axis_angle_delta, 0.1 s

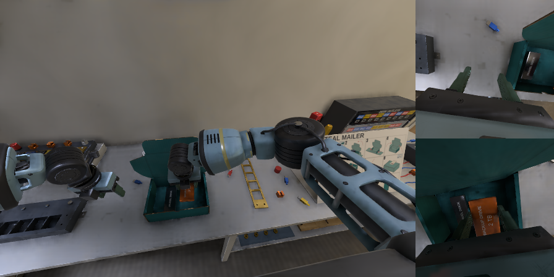R 489 22 874, 17 -1 -99, -1 -100 1, 56. L 469 289 920, 18 -3 -98, -9 -100 1, 61. Base. Camera 162 -14 1390, 76 -12 -64, -15 -99 0

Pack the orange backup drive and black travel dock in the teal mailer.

right position: 0.5 0.2 -4.6; rotation: 0.89 -0.45 0.04 0.3; gripper: 5.1
left position: 3.3 2.7 -1.1; rotation: -0.16 -0.19 -0.97 8.3
base: 0.0 0.0 0.0
